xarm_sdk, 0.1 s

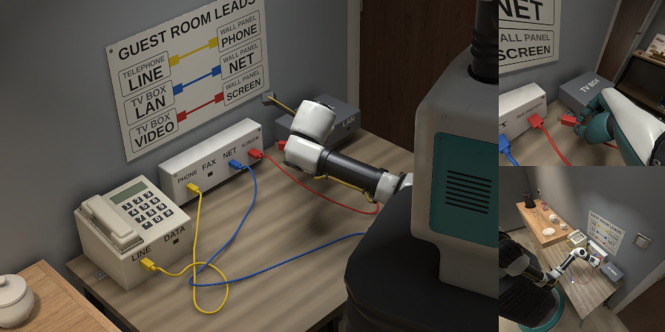R 498 -402 90, 44 -8 -90, 7 -99 12, 0, tips 15 37 124, 16 55 126, 7 44 66, -10 42 58, -22 41 53. Base. Camera -204 886 1070, 44 -69 -57, -86 -50 -7
arm.set_servo_cartesian([498.0, -401.8, 89.7, 172.3, -25.3, 7.2])
arm.set_gripper_position(0)
arm.move_thumb(14.9, 36.9, 124.5)
arm.move_index(16.1, 55.3, 125.5)
arm.move_middle(6.6, 43.9, 66.0)
arm.move_ring(-9.7, 41.6, 58.5)
arm.move_little(-21.9, 40.9, 52.9)
base.move(0.0, 0.0, 0.0)

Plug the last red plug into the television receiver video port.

arm.set_servo_cartesian([482.0, -397.0, 88.6, 184.5, -25.9, -1.1])
arm.set_gripper_position(4)
arm.move_thumb(15.3, 41.7, 123.0)
arm.move_index(16.5, 50.7, 124.1)
arm.move_middle(6.6, 43.9, 66.6)
arm.move_ring(-9.7, 41.7, 59.0)
arm.move_little(-21.1, 40.8, 52.6)
